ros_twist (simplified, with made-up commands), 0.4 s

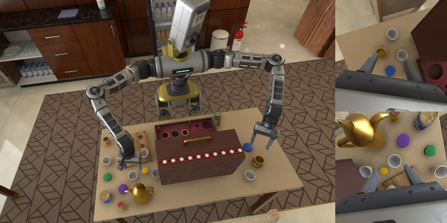R 493 -350 130, 14 -3 -99, -22 -98 0, 69. L 508 338 175, 35 -23 -91, -54 -84 1, 70. Base. Camera 950 -186 1105, -64 6 -77, 16 99 -5

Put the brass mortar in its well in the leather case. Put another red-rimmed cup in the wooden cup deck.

right_twist: {linear: {x: 0.017, y: -0.028, z: -0.110}, angular: {x: 0.07, y: 0.28, z: -0.26}}
right_gripper: {position: 0.069}
left_twist: {linear: {x: 0.047, y: 0.037, z: -0.119}, angular: {x: 0.08, y: 0.09, z: -0.69}}
left_gripper: {position: 0.070}
cmd_vel: {linear: {x: 0.000, y: 0.000}, angular: {z: 0.000}}
